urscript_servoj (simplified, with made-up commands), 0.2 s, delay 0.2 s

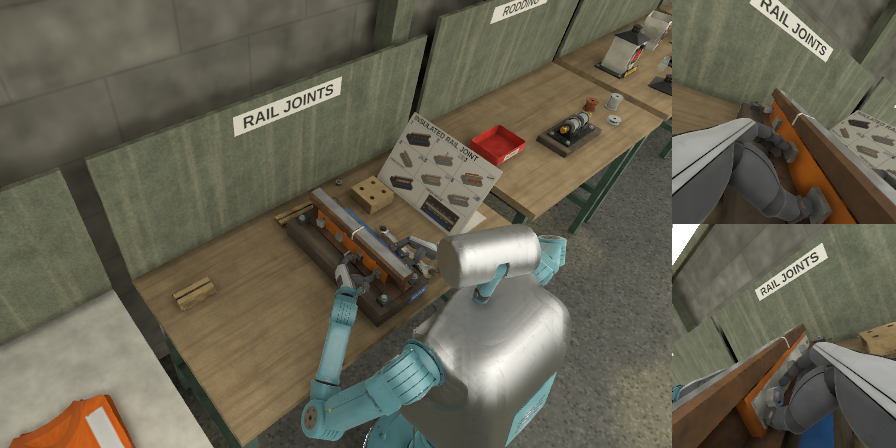R joints 19 65 -37 135 4 -11 119, 436 -109 115, 11 94 -33, 98 -5 18, 21, tips 15 22 124, 15 72 126, 7 43 74. L joints 30 30 -37 127 33 -44 84, 479 -5 112, 4 -94 -34, -100 -4 0, 72, tips 15 -4 124, 24 -90 126, 7 -90 126. Torso joints 210. Base. Camera -114 736 1329, 48 -48 -74, -64 -76 8
right: servoj([0.3402, 1.1393, -0.6484, 2.3569, 0.0708, -0.1979, 2.0777])
right: rq_move(199)
right: set_thumb([0.015, 0.022, 0.124])
right: set_index([0.015, 0.072, 0.126])
right: set_middle([0.007, 0.043, 0.074])
left: servoj([0.5247, 0.5179, -0.6448, 2.2137, 0.5682, -0.7633, 1.4590])
left: rq_move(64)
left: set_thumb([0.015, -0.004, 0.124])
left: set_index([0.024, -0.090, 0.126])
left: set_middle([0.007, -0.090, 0.126])
set_torso([0.210])
set_base([0.000, 0.000, 0.0000])

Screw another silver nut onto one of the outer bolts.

right: servoj([0.3366, 1.1342, -0.6467, 2.3585, 0.0642, -0.2005, 2.0721])
right: rq_move(211)
right: set_thumb([0.016, 0.027, 0.124])
right: set_index([0.015, 0.066, 0.126])
left: servoj([0.5202, 0.5079, -0.6444, 2.2166, 0.5535, -0.7696, 1.4653])
left: rq_move(65)
left: set_thumb([0.018, -0.004, 0.124])
left: set_middle([0.007, -0.091, 0.126])
set_base([0.000, 0.000, 0.0001])
